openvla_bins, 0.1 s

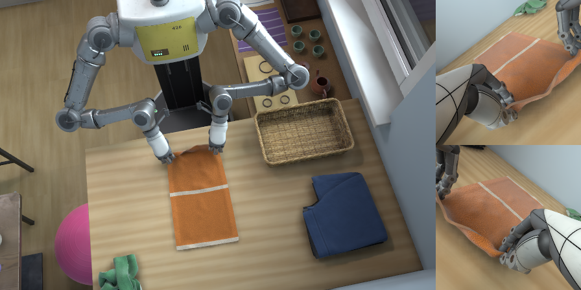R -203 44 1610, 14 37 92, 39 83 -39, 0, tips 17 44 134, 26 60 136, 7 59 135, -11 53 131. L -20 7 1616, -6 40 91, 3 -91 41, 0, tips 17 -43 134, 25 -59 135, 6 -59 135, -11 -54 131. Base. Camera 1534, -4 -38 -92

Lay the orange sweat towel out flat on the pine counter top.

127 124 133 129 127 129 0 128 128 128 128 128 128 128 128 128 128 128 128 127 124 133 130 129 128 0 128 128 128 128 128 128 128 128 128 128 128 128 128 128 128
